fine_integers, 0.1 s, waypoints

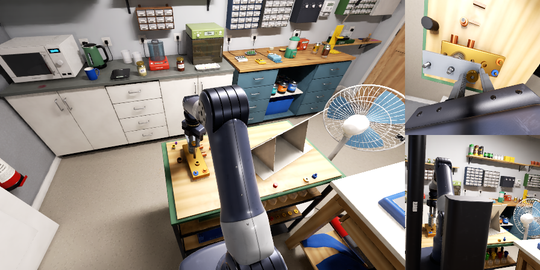R 606 21 159, 0 0 -100, -82 -57 0, 33. Base. Camera 22 133 759, 71 -19 -68, -25 -97 0
60623,2119,15900,27811,-14542,-39,3283,0,0,0

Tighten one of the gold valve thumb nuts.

60624,2144,15845,27974,-14197,-30,3283,76,-66,0
